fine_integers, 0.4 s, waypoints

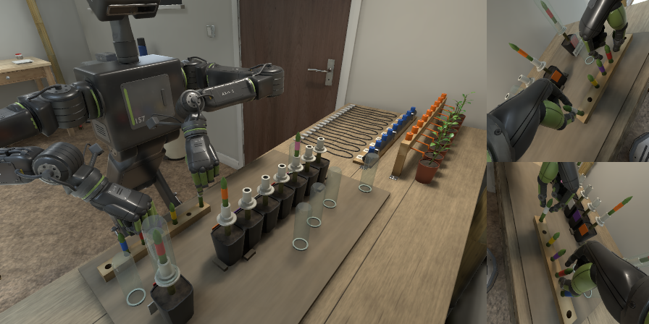R 393 -245 77, 0 0 -100, 71 70 0, 15, tips 14 26 124, 15 67 125, 6 44 74, -10 40 66, -21 39 59. L 394 -69 96, 0 1 -100, -86 51 0, 2, tips 15 -34 124, 16 -58 125, 6 -44 68, -10 -41 60, -21 -40 55. Base. Camera 880 -413 520, -59 63 -51, 74 67 -3
39266,-24464,7692,-12085,-28977,-49,1467,1446,2583,12427,1505,6721,12548,649,4380,7431,-960,4030,6582,-2097,3939,5923,39372,-6872,9552,-15583,27226,55,219,1525,-3373,12412,1604,-5786,12519,625,-4397,6789,-1010,-4058,5977,-2127,-3980,5468,0,0,0

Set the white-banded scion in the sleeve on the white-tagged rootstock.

39250,-24473,7699,-12088,-28978,-58,1498,1457,2544,12363,1572,6748,12535,614,4379,7394,-967,4041,6550,-2156,3909,5996,40999,-6137,18229,-15569,27237,76,0,1589,-3981,12254,1681,-5256,12354,626,-4397,6589,-1010,-4158,5877,-2127,-4080,5368,2,2,1
